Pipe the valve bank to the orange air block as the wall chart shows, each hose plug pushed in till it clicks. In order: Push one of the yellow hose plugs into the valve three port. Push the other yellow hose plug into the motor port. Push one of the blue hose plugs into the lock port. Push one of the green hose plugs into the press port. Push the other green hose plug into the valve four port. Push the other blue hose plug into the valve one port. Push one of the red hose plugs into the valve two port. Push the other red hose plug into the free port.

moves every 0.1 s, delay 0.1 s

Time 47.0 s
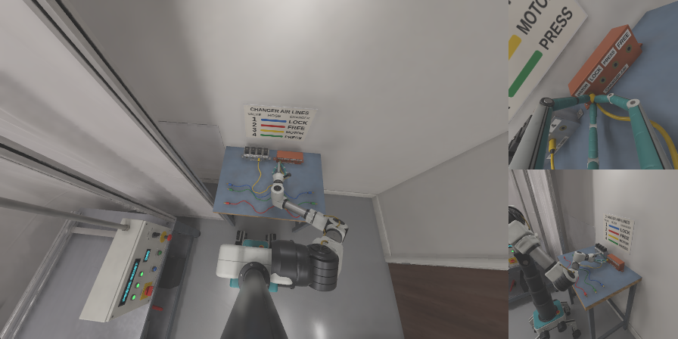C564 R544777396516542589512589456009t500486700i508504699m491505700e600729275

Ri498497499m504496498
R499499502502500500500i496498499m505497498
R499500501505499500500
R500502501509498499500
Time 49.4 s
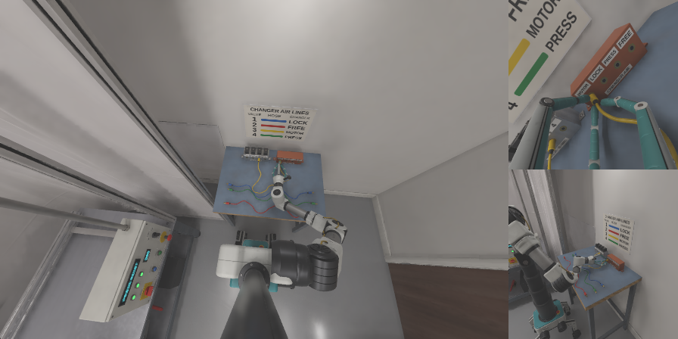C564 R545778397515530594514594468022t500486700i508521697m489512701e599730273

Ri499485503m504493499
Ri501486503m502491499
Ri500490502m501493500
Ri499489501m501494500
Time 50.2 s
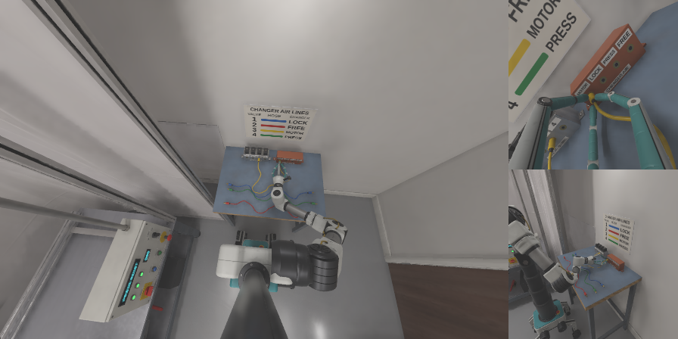C564 R544778396515531594514594468019t500483700i513505700m487508699e599730272

Ri501502500m500499500
Ri499498501
Rm501498500
hold
Ri500499500
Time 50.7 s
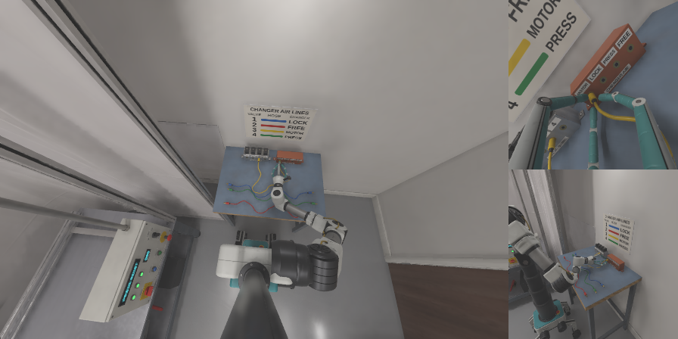C564 R544778396515531594514594468023t500482700i515509700m485509699e599730272

hold
hold
R499498497
R500497496
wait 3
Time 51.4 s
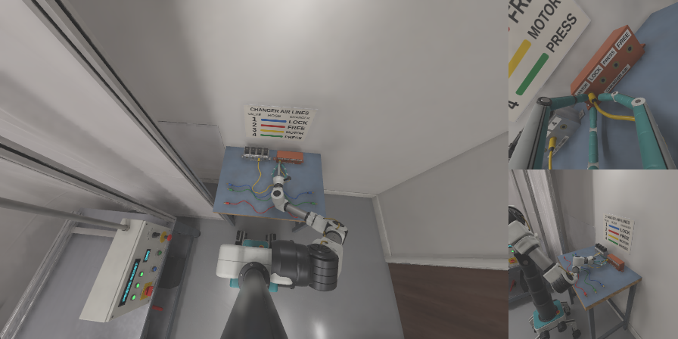C564 R545778395515531594514594468023t500482700i515509700m485509699e599730272

hold
Rt500502500i492495500m508495500
hold
Rt500502500
Ri498499500m503498500
Ri498500499m504497499
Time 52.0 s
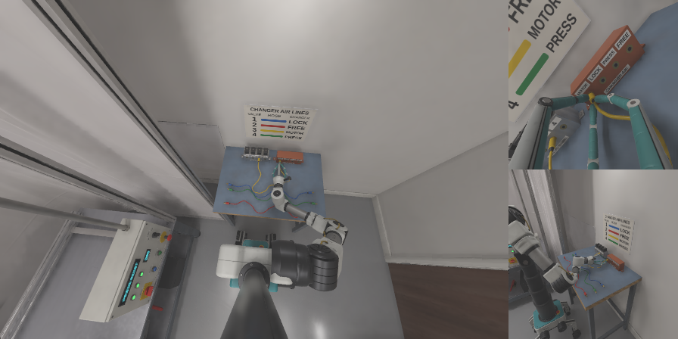C564 R545778395515531594514594467011t500485700i509505700m491505700e600730272

Ri497499499m506496499
Ri496499499m507496498
Ri494499499m508495498
Ri493500498m508495497
Ri492500498m508495496
R499498500
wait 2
R499500501
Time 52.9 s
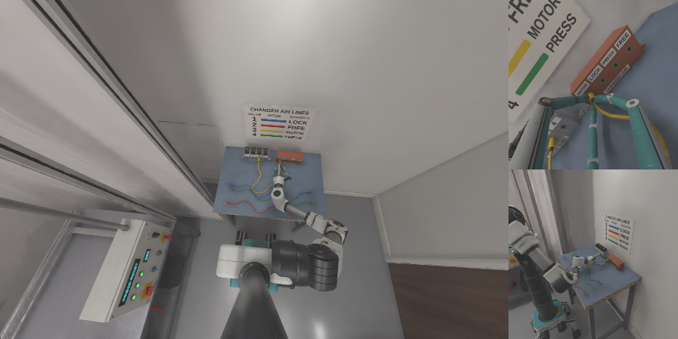C564 R545778395515531594514594467010t500485700i508504700m492504700e600730272

R499502503
R499502505
R499500508
R499498511i499502500m501501500
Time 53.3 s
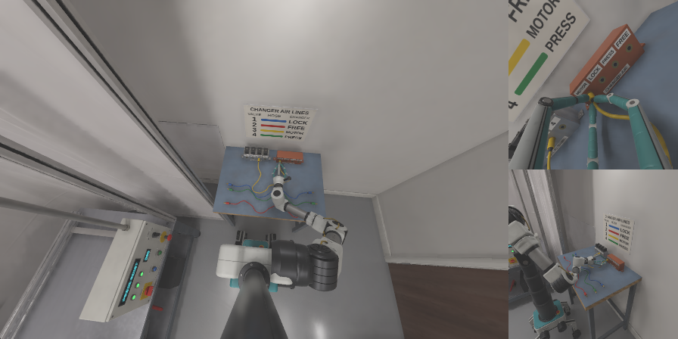C564 R545779396515531594514594467009t500485700i508503699m492504699e599730273

R500497513i498502500m501502501
R500497514i496501500
R501497514501500500500i494498499m503500501
R502497517i492494499m504498501
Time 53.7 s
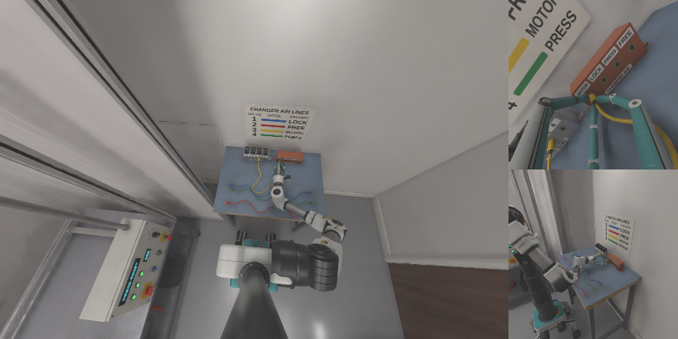C564 R544778399514531594514593467013t500485700i510508700m491506699e598731275

R502497519i490490498m505496501
hold
R502497517
Ri496496499m506498496
